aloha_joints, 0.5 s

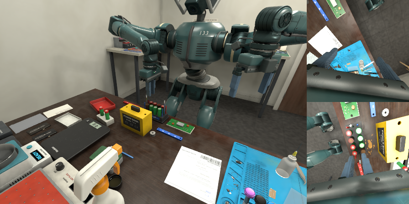R joints 106 24 -109 104 -78 75 -14, 419 -63 130, -1 0 -100, 100 -1 -1, 22. L joints 127 67 -115 111 -74 94 -89, 401 323 231, 0 0 -100, -76 65 -1, 110. Torso joints 309. Base. Camera 950 316 436, -72 -49 -48, -57 82 0
[2.219, 1.173, -2.001, 1.939, -1.284, 1.643, -1.559, 1.00, 1.859, 0.426, -1.896, 1.821, -1.355, 1.318, -0.240, 0.20, 0.309, 0.000, 0.000, 0.000]

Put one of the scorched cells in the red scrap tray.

[2.220, 1.172, -2.000, 1.938, -1.282, 1.644, -1.558, 1.00, 1.799, 0.294, -1.944, 1.791, -1.409, 1.232, -0.138, 0.20, 0.308, 0.000, 0.000, 0.000]
